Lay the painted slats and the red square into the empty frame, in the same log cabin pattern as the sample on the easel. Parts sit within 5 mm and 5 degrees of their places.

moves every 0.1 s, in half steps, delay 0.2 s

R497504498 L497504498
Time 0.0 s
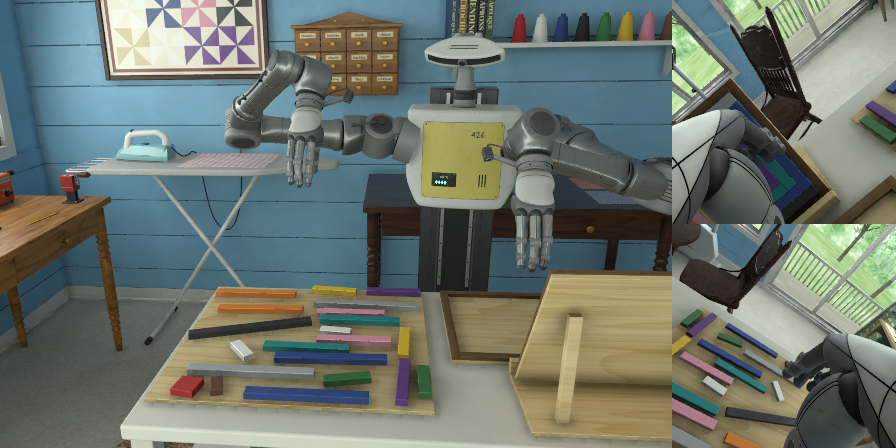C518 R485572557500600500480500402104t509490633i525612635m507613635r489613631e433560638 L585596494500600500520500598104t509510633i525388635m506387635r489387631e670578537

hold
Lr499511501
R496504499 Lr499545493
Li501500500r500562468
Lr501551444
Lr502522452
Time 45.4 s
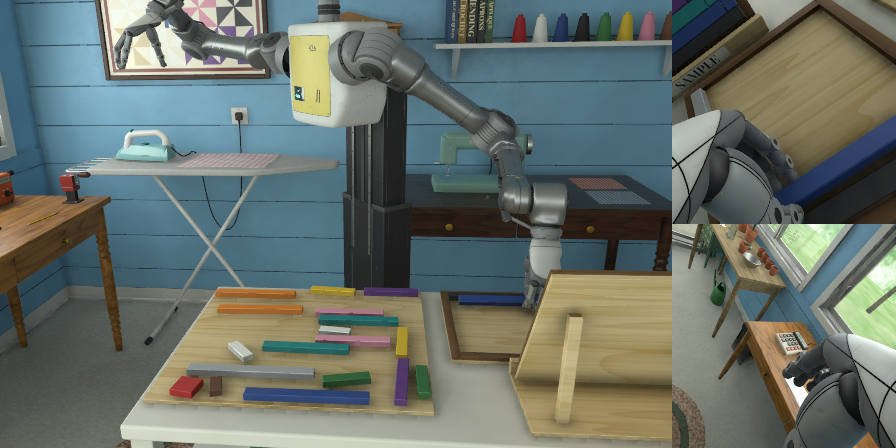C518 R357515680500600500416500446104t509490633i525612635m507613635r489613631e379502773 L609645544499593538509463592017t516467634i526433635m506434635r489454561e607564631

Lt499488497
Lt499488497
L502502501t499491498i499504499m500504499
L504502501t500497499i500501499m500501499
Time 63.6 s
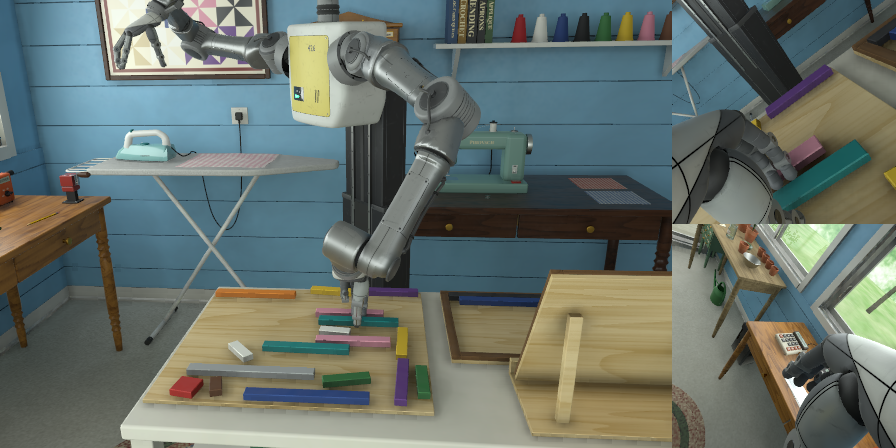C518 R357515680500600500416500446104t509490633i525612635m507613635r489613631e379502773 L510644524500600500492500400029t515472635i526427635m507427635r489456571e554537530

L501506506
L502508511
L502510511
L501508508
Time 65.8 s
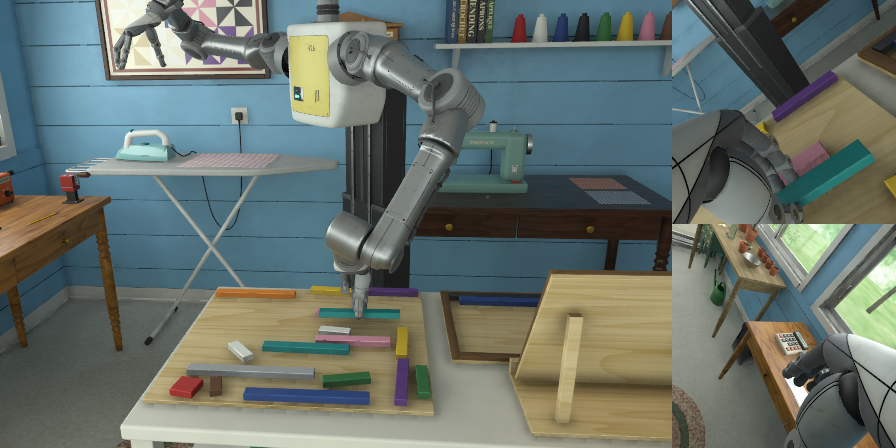C518 R357515680500600500416500446104t509490633i525612635m507613635r489613631e379502773 L511638524500600499498499400018t516466635i526432636m507431636r489456566e560529530

L539498508496460499500
L541500508496460499500
L540500510494460501500
L540502510494462501500
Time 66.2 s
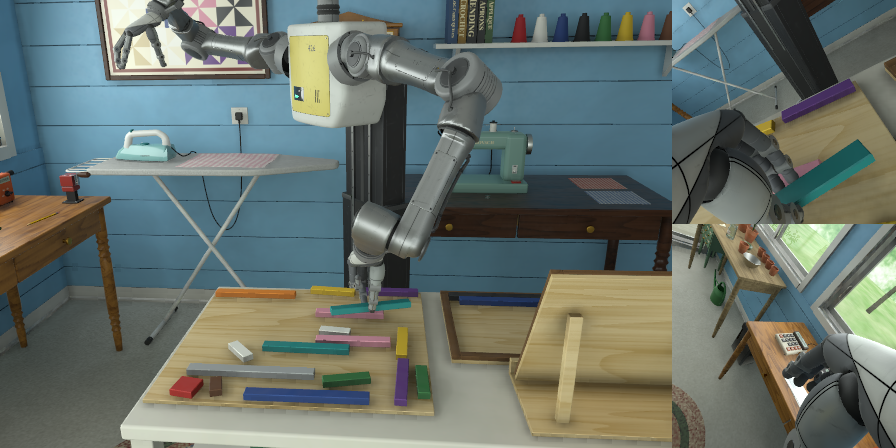C518 R357515680500600500416500446104t509490633i525612635m507613635r489613631e379502773 L519636526502600496526496403018t516466635i526432636m507431636r489456566e568522533

L540502510496462499500
L539502508497462498500
L539502508495460496500
L540502510495460496500
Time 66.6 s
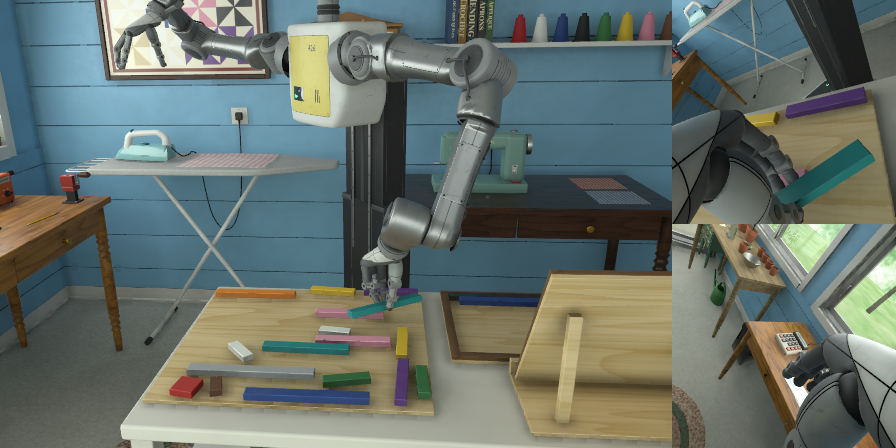C518 R357515680500600500416500446104t509490633i525612635m507613635r489613631e379502773 L527636527504600494552492415018t516466635i526432636m507431636r489456566e575516537

L540500510495460496500
L539500508496462499500
L539500508497462498500
L539502511497462498500
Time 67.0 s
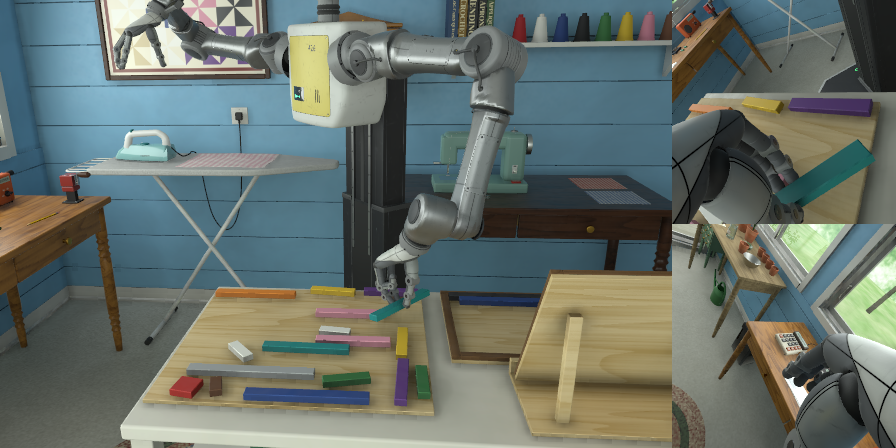C518 R357515680500600500416500446104t509490633i525612635m507613635r489613631e379502773 L535636528509599493574488434018t516466635i526432636m507431636r489456566e580510540

L537502510495462496500
L539502508496460495500
L539502508498460496500
L539502508498462496500t500495499r500499499e527478524
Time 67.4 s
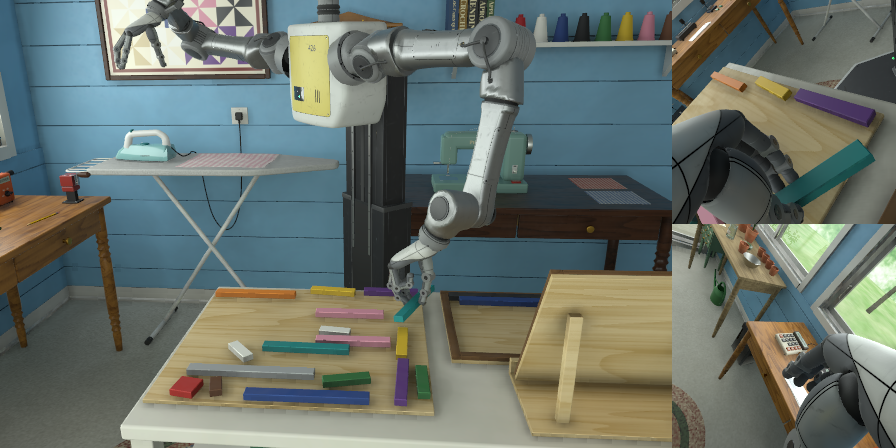C518 R357515680500600500416500446104t509490633i525612635m507613635r489613631e379502773 L543636530513599494589485457018t516466635i526432636m507431636r489456566e584505544

L539502508496462495500e530486527
L537502507496462495500
L537502507498460496500
L540504507499460494500
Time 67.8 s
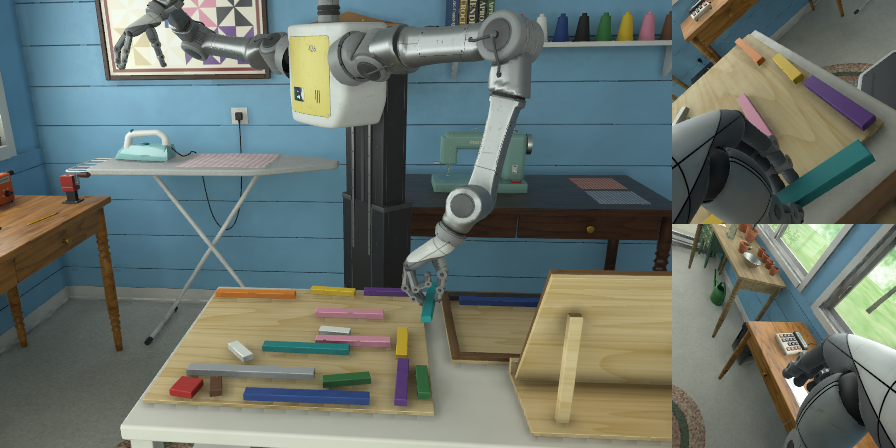C518 R357515680500600500416500446104t509490633i525612635m507613635r489613631e379502773 L551636531518598497597482484018t516466635i526432636m507431636r489455566e591503550

L538502506499462494500
L529502504500472497500
L520502503500480497500
L515504503500484497500
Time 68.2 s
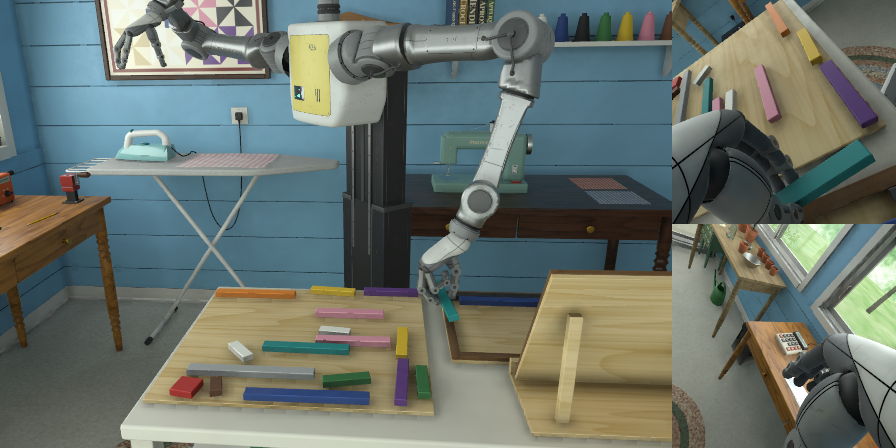C518 R357515680500600500416500446104t509490633i525612635m507613635r489613631e379502773 L559636533521598503597478512018t516466635i526432636m507431636r489455565e600505559

L510500500498486499500e525510531
L512500501498486499500e534520542
L518502506500484500500e536526549
L523504509501482498500t500495499e533524546
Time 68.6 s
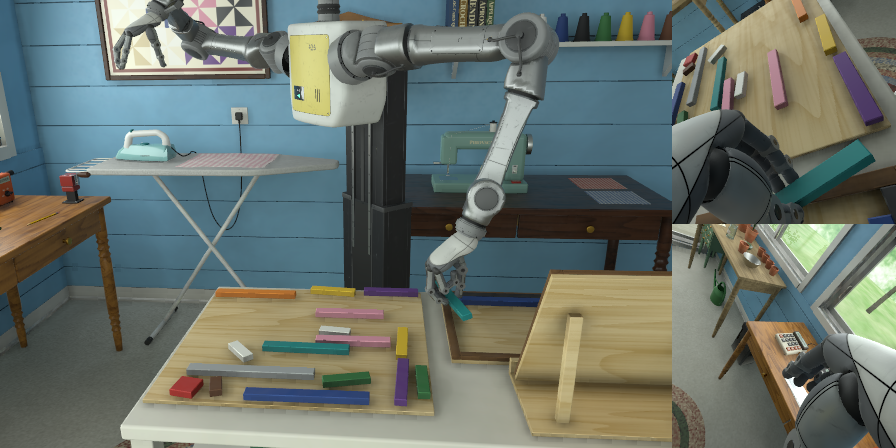C518 R357515680500600500416500446104t509490633i525612635m507613635r489613631e379502773 L562636533522597505595477523018t516466635i526432636m507431636r489455565e605508565

L524504508502480497500t500495499e533530554
L525504506502478497500t500495498m499503498e534536559
L532504506502472497500t500495498e535538570
L537502507502464497500t500495499m500503499e532542575
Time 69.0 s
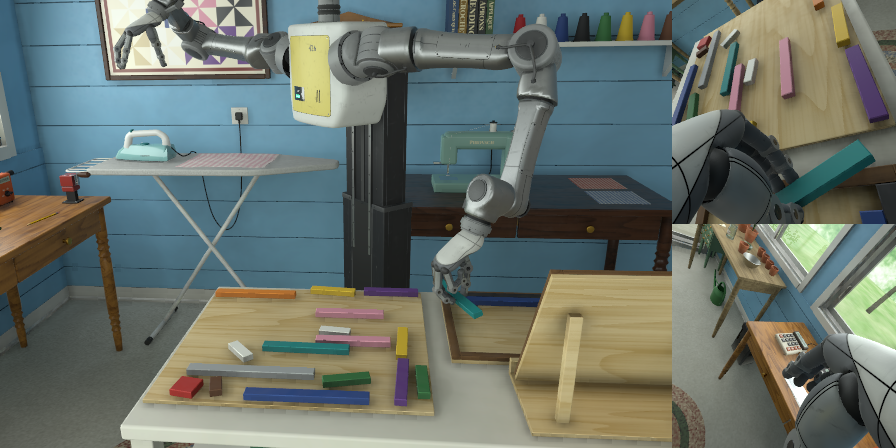C518 R357515680500600500416500446104t509490633i525612635m507613635r489613631e379503773 L566636534523597508590475535018t516466635i526432636m507431636r489455565e612515576

L541502508502460497500e527536574
L541502508504460495500t500495499i500502499e520532564
L542502506504460495500t500494499e516524559
L541502505504460495500t500494499e512518551
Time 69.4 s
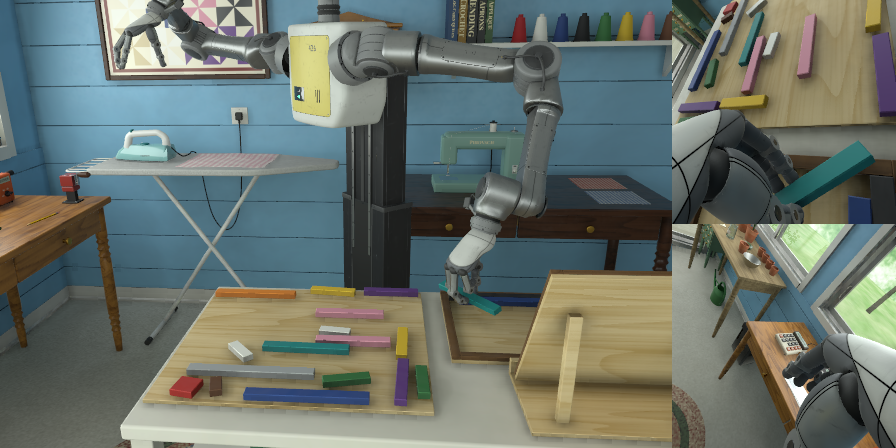C518 R357515680500600500416500446104t509490633i525612635m507613635r489613631e379502773 L574636535522596516578473556018t516467635i526432636m507432635r489455565e618524591

L540502507504462498500t500495499e509518546
L538502506504462498500t500495499e506516539
L540504507504460498500t500495499e505510534
L541506505504460495500t500495499e504508528
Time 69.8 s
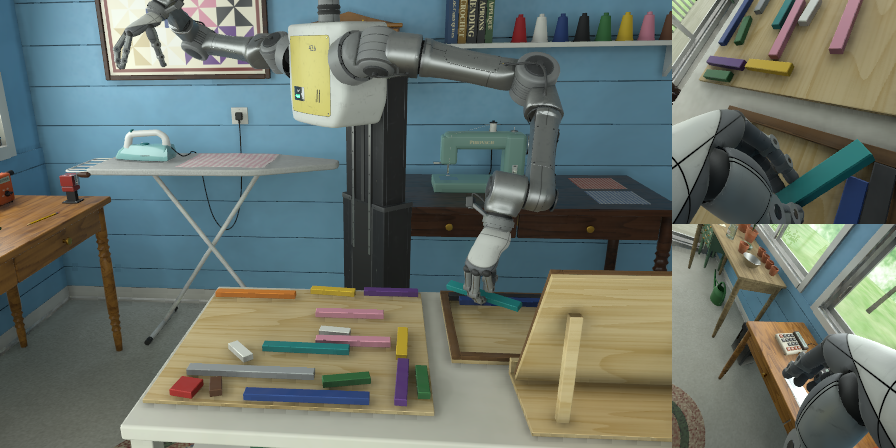C518 R357515680500600500416500446104t509490633i525612635m507613635r489613631e379502773 L582636537519595525558469575018t516466635i526432635m507432635r489455565e620529602

L542510506505462496500t500495499e501522533
L541514505504462498500t500494498e497540545
L536514504504462498500t500494498e479594576
L536514504504464498500t500495499e456638591
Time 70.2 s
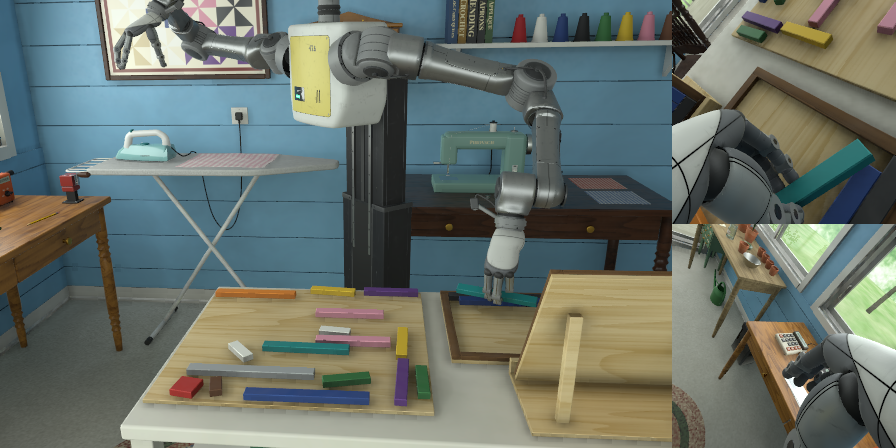C518 R357515680500600500416500446104t509490633i525612635m507613635r489613631e379502773 L590638538512594532534465587018t516467635i526432635m507432635r489455565e619535609

L528514506504470498500t499495499e448626574
L518512506501480498500t499495499e457584543
L508506503501490498500t500495499e476540519
Lt500495499e492512507
